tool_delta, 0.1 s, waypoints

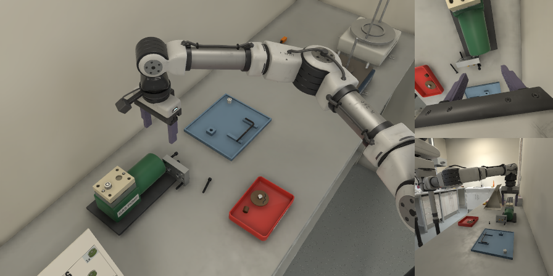R -101 719 656, 1 100 0, -78 1 62, 75. Base. Camera 866, 2 75 66, 100 -3 0

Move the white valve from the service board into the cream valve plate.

R392509500500500501500 B500500500
